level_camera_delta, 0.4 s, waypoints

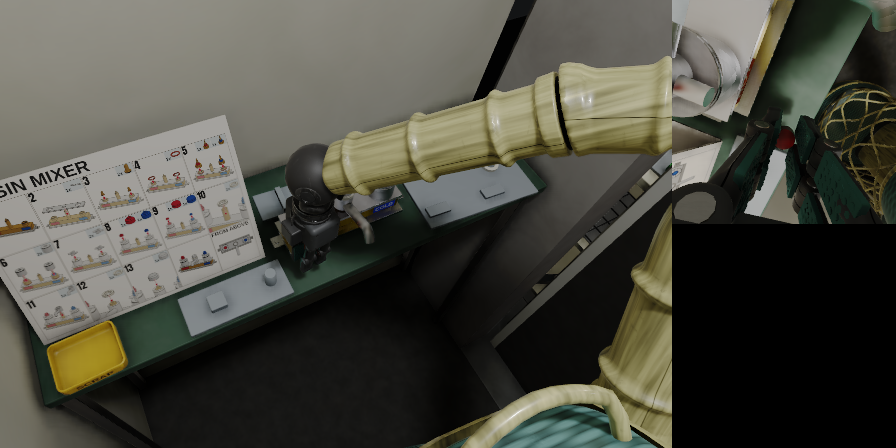R 15 763 425, 0 100 0, 58 0 -82, 16. Base. Camera 832, 7 84 54, 100 -8 0

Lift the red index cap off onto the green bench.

R500546498500513500492 B500500500
